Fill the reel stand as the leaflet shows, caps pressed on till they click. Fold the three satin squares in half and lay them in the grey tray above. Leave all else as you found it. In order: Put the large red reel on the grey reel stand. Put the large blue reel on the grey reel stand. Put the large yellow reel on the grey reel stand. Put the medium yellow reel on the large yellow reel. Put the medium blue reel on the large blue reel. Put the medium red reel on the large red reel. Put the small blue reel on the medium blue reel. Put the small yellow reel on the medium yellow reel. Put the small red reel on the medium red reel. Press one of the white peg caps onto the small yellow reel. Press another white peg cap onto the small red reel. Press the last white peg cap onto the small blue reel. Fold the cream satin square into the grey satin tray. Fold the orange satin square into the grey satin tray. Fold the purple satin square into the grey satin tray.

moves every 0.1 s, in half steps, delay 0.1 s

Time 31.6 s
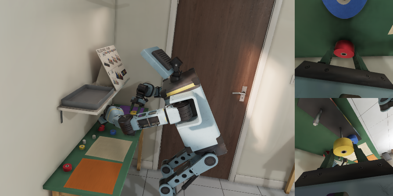C519 R488677639472588462581500441057e542654721 L426704625458585533438500421057e483649539

R500512500
R500512500
R500512500
R502514500
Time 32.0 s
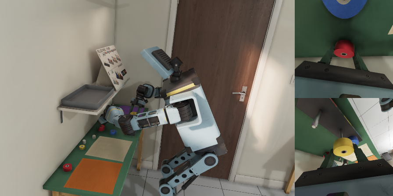C519 R488680639472588462580500441057e543655721 L425704625458585533438500421057e483649539

R502512498
R502512498
R502512498
R504512499
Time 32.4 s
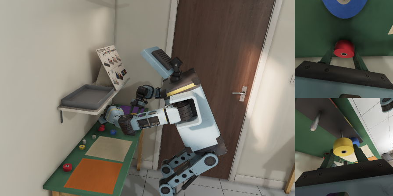C519 R488682639472588462580500441057e544656721 L425704625458585533438500421057e483649539

R504512499
R502512498
R502512498
R504512499
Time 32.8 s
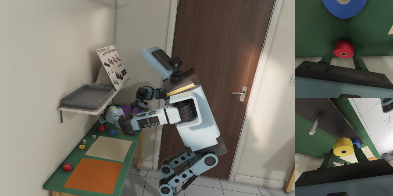C519 R488684639472588462580500441057e545657721 L425704625458585533438500421057e483649539

R504512499
R502512498
R502512498
R504512497
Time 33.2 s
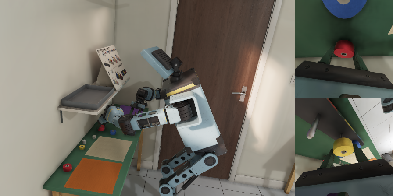C519 R488687639472588462580500441057e546657721 L425704625458585533438500421057e483649539

R504512499
R504512499
R504512497
R502512498
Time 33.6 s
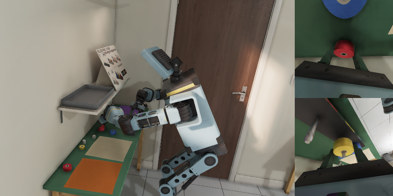C519 R488689639472588462580500441057e547658721 L425704625458585533438500421057e483649539

R502512498
R504512497
R504512499
R504514499
